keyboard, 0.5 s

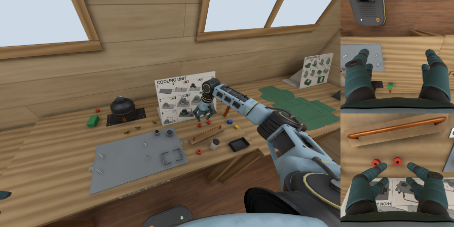R 201 528 482, 0 100 -2, -96 0 -29, 41, tips 19 -29 131, 19 28 131, -19 28 131, -19 -29 131. L -456 328 12, 0 100 -1, -96 0 -28, 112, tips 19 66 131, 19 -66 131, -19 -66 131, -19 66 131. Base. Camera 618, 0 72 70, 100 0 0

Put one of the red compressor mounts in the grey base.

R> a2 f10 w9
